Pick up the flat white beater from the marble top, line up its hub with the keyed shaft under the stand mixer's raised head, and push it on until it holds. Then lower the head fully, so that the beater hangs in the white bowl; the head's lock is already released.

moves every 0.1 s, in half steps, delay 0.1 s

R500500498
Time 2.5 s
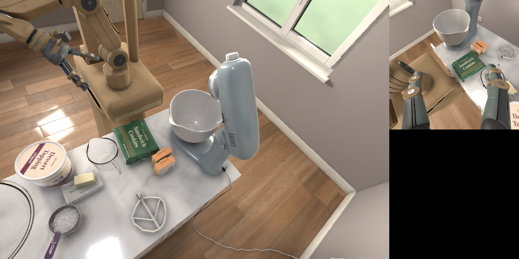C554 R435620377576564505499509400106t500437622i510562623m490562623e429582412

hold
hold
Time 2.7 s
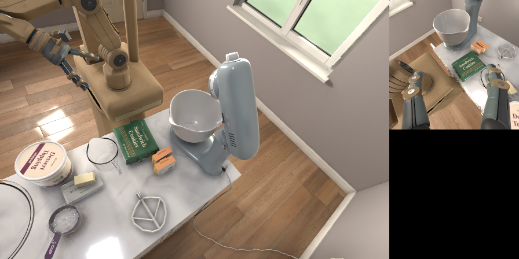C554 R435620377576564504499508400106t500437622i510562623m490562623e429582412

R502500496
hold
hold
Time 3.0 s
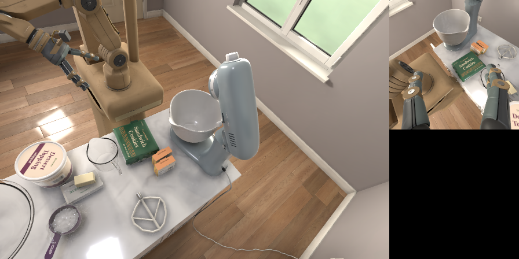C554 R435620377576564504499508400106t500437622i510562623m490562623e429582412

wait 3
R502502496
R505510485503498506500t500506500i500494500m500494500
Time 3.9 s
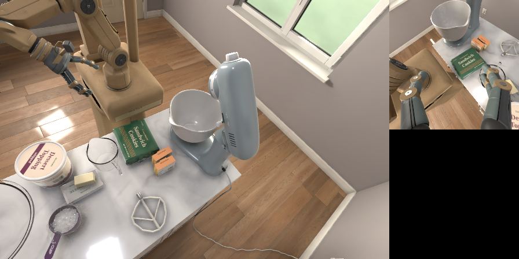C554 R437627368567573513503514401089t500448623i510551624m490551624e429585402

R533556386496504539500t500506500i500496500m500496500
R537554384489510535500t500502501i500497500m500497500
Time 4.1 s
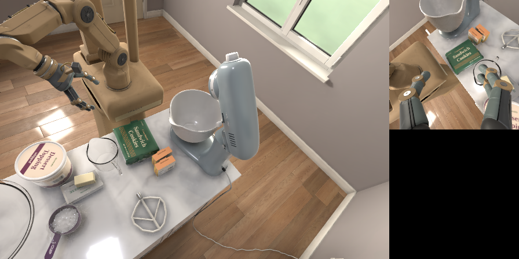C554 R440634356556582515502516401081t500452622i510548623m490548623e430588394

R541554385483516532500t500511502i500485501m500485501
R545554387478524524500t500499500i500497500m500497500
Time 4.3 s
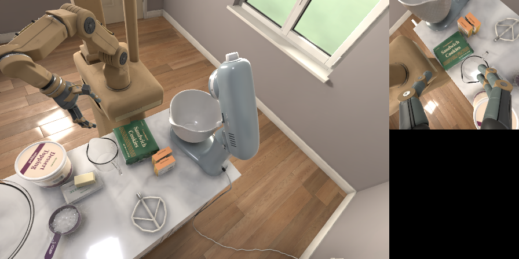C554 R444640343545589510497513401078t500454623i510546623m490546623e433592387

R547554389474528519500t500504500i500495500m500495500
R550558391471530513500t500497498i500505499m500505499
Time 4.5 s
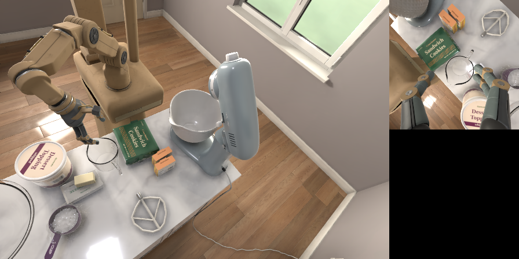C554 R449646331538593499487505401069t500457623i510540624m490540624e436596383

R552564394471532507500t500498499
R553570400468534501500t500498499
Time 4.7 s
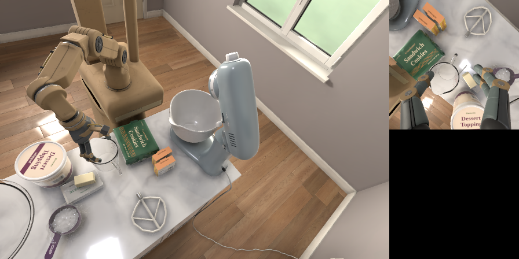C554 R455653319533594487476494403071t500457623i510542623m490542623e440600379

R551576405467536495500i500502500m500502500
R552580411469536489500
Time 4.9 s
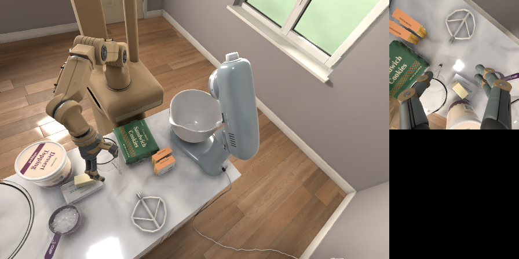C554 R460661308530591472464484408075t500455622i510544623m490544623e443605375

R552584417471534487500
R545582429474532484500
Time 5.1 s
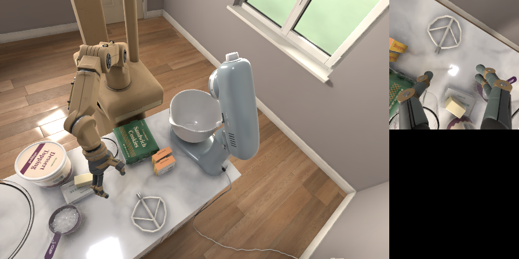C554 R466670298529586459452477416075t500455622i510544623m490544623e446611372

R540576440478528484500
R532564453481522486500
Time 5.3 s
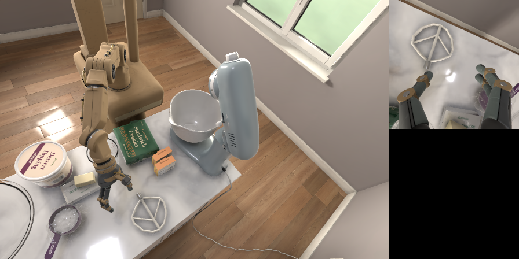C554 R471679291529581449441473424075t500455622i510545623m490545623e449619369

R525550463485518487500
R516534474489512491500
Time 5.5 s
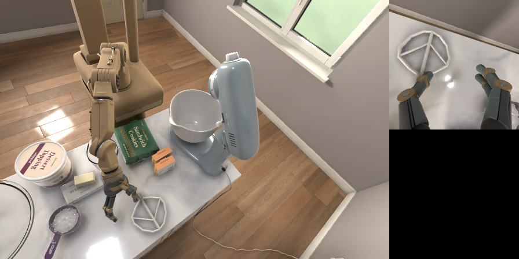C554 R474686286529576442434472430075t500455622i510545623m490545623e450625368

R509520485493506493500
R503508494
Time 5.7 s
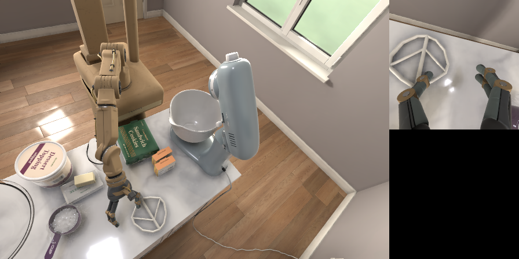C554 R476689284529573439431472433075t500455622i510545623m490545623e451628367

hold
R500500498
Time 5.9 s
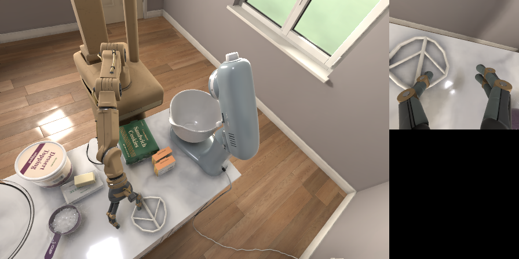C554 R476689283530573438430472434075t500455622i510545623m490545623e451628367

hold
hold
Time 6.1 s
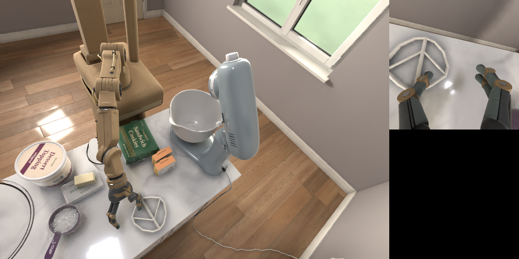C554 R476689283530573438430472434075t500455622i510545623m490545623e451629367

hold
hold
R502508496498500500500
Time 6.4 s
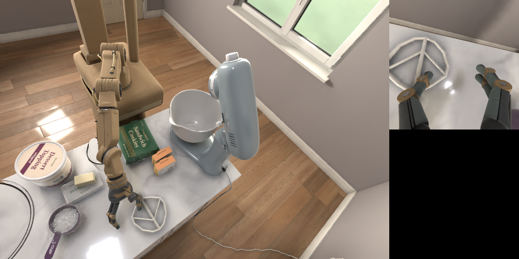C554 R476689283530573438430472434075t500455622i510545623m490545623e451629367

R505518493
R506526495
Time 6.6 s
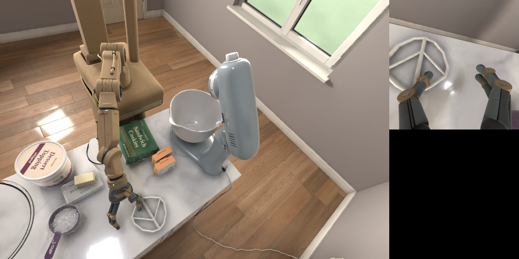C554 R477691282529572437430471434075t500455622i510545623m490545623e451631367

R504530498498500498500
R502524498
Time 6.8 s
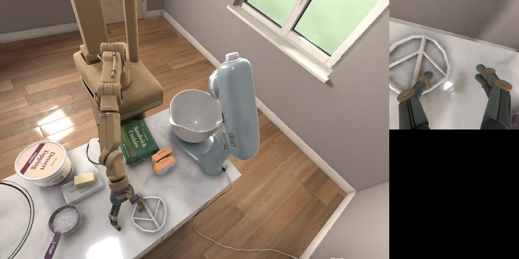C554 R477695282530571437430471434075t500455622i510545623m490545623e451634367

R500516498500500500500
R494508503502504502500
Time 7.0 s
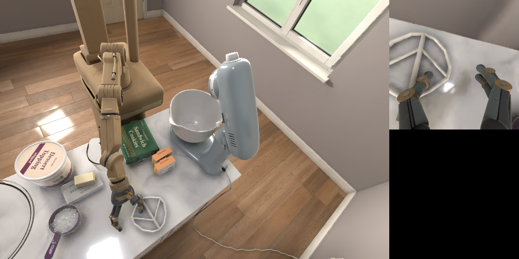C554 R478696282530571437430471434075t500455622i510545623m490545623e451636366

R489502511504508504500
R486500517511512507500
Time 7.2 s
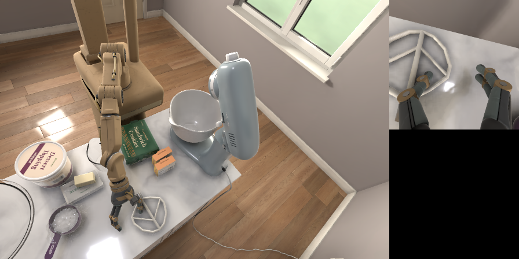C554 R476697283527573437429471436075t500455622i510545623m490545623e452634367

R486500521517516510500
R488500525519518514500
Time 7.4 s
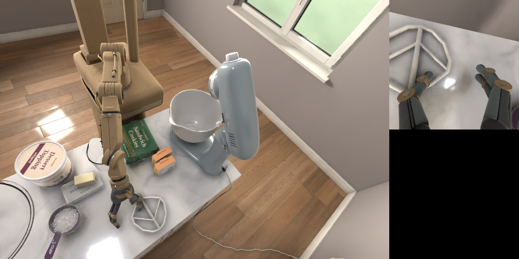C554 R475697286521577440426473439075t500455622i510545623m490545623e453631367

R491498529521520514500
R494500539519522512500
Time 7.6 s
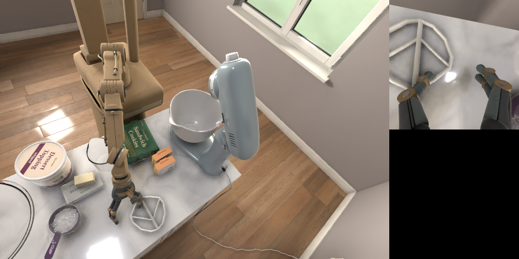C554 R474697289512583445423473442075t500455622i510545623m490545623e455630368

R502500546515522509500
R513498551509520505500
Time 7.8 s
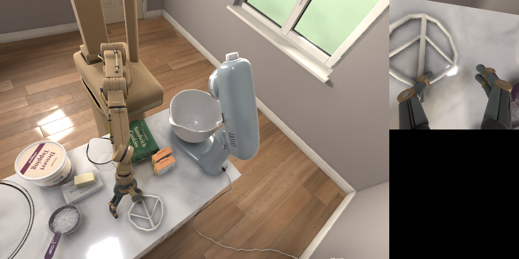C554 R474697294505586449419474447075t500456622i510545623m490545623e457626369

R521500550502518502500t500499500
R522500540500520500500
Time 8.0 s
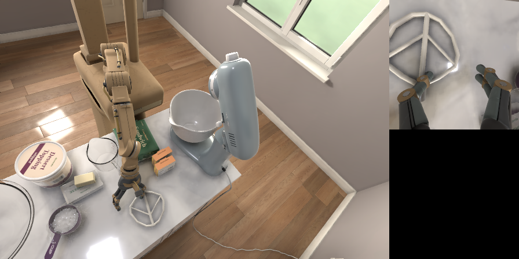C554 R476697300501586450416474453075t500456622i510545623m490545623e460621371

R520500524502520500500
R513502511502514500500
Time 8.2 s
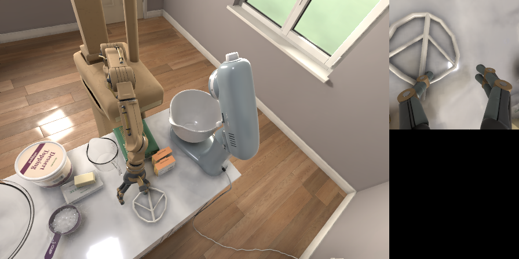C554 R479697303497586450412474460075t500455622i510545623m490545623e462620373

R506500501500508500500t500498500
R500496498500504500500
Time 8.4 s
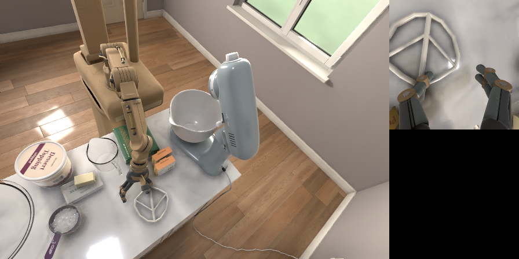C554 R480697303495586450411474463075t500455622i510545623m490545623e463620373

R500490500
R500480500t500499500
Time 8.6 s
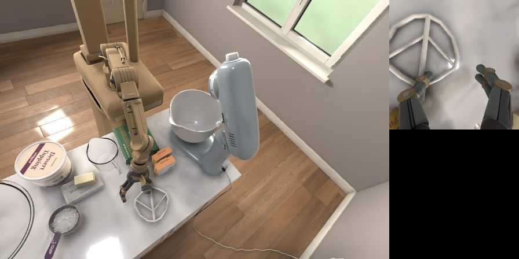C554 R480696303495586450411474463076t500454622i510545623m490545623e463619373

R500474498t500501500
R500480498
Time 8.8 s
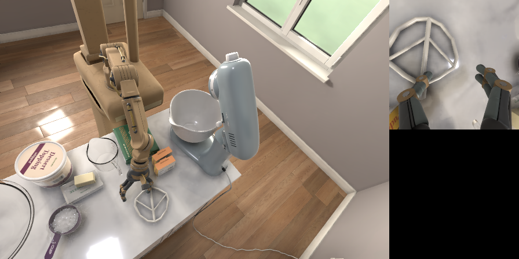C554 R480693303495586450411474463076t500454622i510545623m490545623e463618374

R500486498
hold
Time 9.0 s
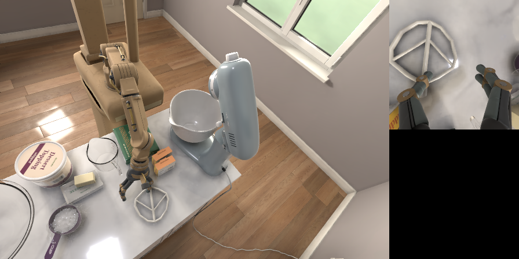C554 R480691303495586450411474463076t500455622i510545623m490545623e463617374

hold
hold
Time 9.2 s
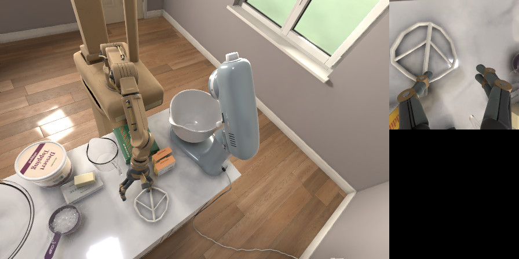C554 R480691303495586450411474463076t500455622i510545623m490545623e463617374

hold
R498500498
hold
R498500498
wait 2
R511498491496500498500
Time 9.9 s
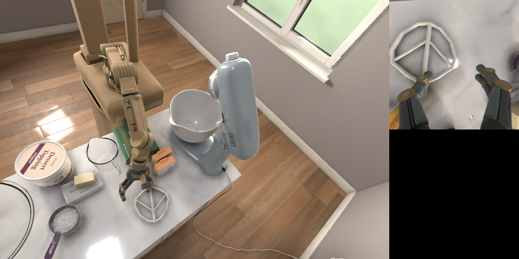C554 R480691303495586450411474463076t500455622i510545623m490545623e463617374

R524496480490498497500
R533496471485496495500
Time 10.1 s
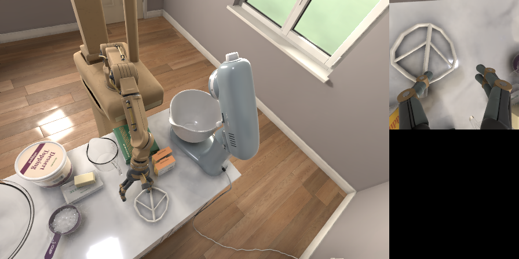C554 R482691301496585448411473463076t500455622i510545623m490545623e464619374

R541498466483494494500
R543504466481494494500
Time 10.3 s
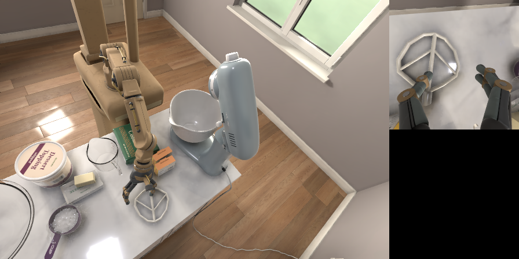C554 R486690298498582443411473463076t500455622i510545623m490545623e466622373

R541512468481494494500
R531524473485496493500
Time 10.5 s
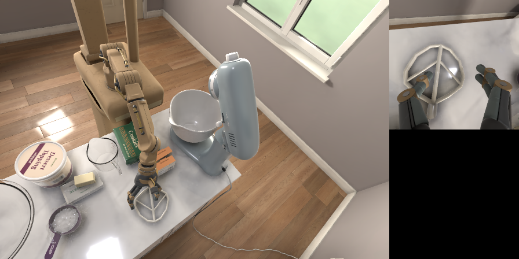C554 R491691294501578438411472463076t500455622i510545623m490545623e467627373

R520530482489496495500
R511526489
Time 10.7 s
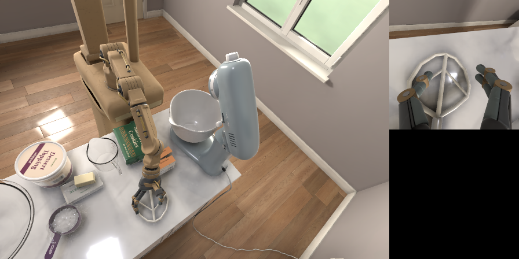C554 R494694291503575434411472464076t500455622i510545623m490545623e468633373

R501518494
R491508495
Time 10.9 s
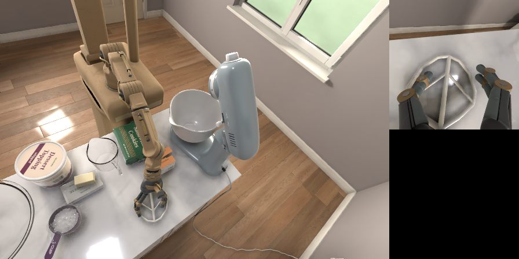C554 R495696291504574433411472463076t500455622i510545623m490545623e468636372

R481502492
R467502487
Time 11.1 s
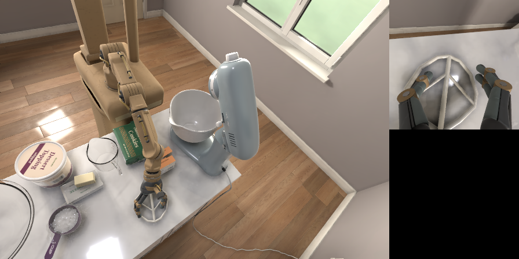C554 R494697290505574433411472463076t500455622i510545623m490545623e467635372

R452500483502500502500
R444500481504500502500
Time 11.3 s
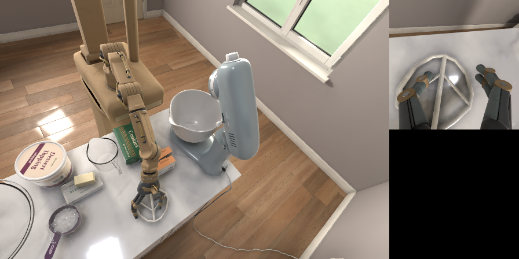C554 R490697289505574433411472463076t500454622i510545623m490545623e465634371

R442500484506500501500
R443500490511498505500
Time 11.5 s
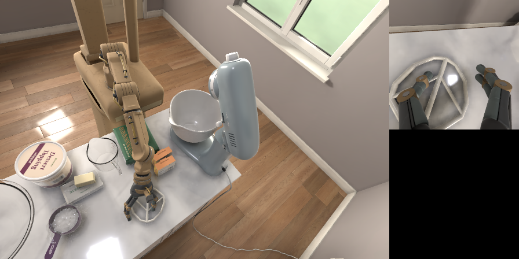C554 R483697287505575434412473462076t500454622i510545623m490545623e461633369

R441500496513494505500
R442500504515492507500
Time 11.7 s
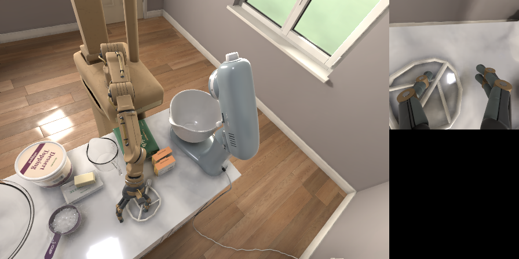C554 R477697286504578438413473460076t500454622i510545623m490545623e458633368

R445500513519492508500t500501501
R450500523521490510500
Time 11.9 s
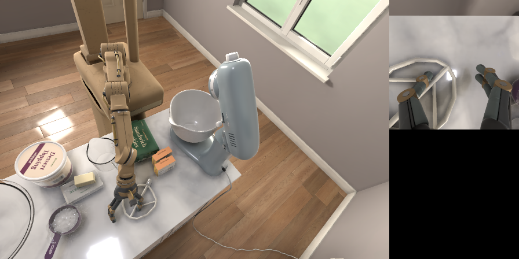C554 R471697287504582443415473455076t500454622i510545623m490545623e455631368

R455500531521486512500
R465500532517486510500
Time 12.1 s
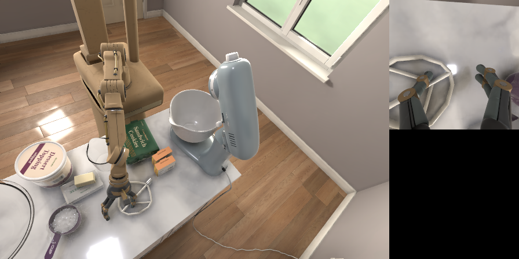C554 R465697290503587450418474450075t500455623i510545623m490545623e452628367

R473500529511488505500
R482500522504490502500
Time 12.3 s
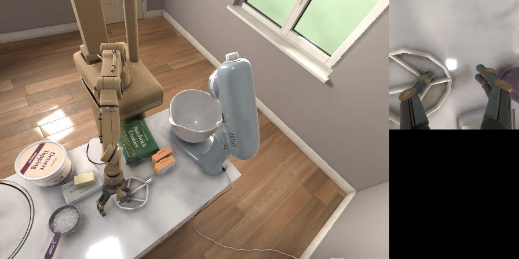C554 R462697294503589455421475444075t500456623i510545623m490545623e451624368

R489498513t500499499
R494494505500498502500
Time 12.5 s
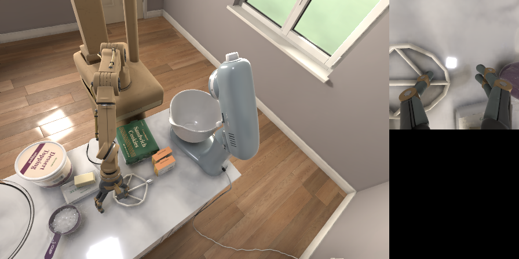C554 R460697296505590456423475441075t500456623i510545623m490545623e450622368

R498490500
R500480500
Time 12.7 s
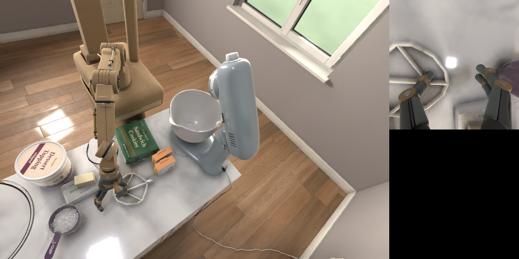C554 R460696297504590456424475441075t500455622i510545623m490545623e450621368

R500474500
R498478500
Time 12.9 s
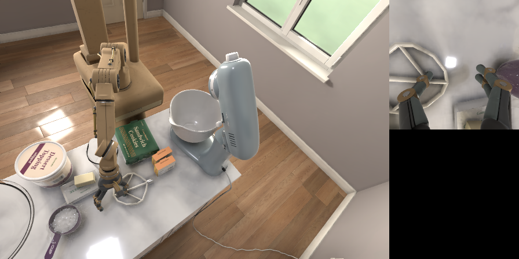C554 R460693297504590456424474441075t500455622i510545623m490545623e450619369

R498486500
hold
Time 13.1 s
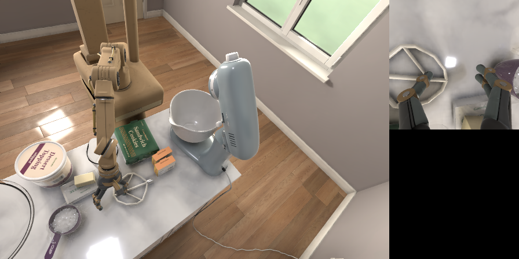C554 R460691297504590456424474441075t500455622i510545623m490545623e450618369

R500498498
hold
